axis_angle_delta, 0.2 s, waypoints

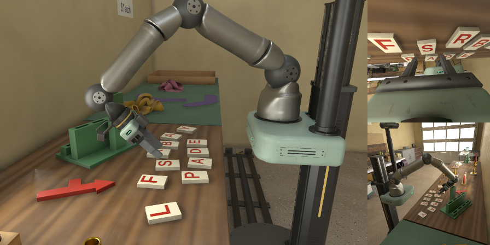R 432 234 59, -68 -15 -72, 18 -98 3, 60. Base. Camera 275 971 374, 10 -95 -30, -99 -11 0

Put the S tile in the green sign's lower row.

position: 0.2 0.0 -0.8; rotation: -0.03 1.00 -0.08 12.6
base: 0.0 0.0 0.0
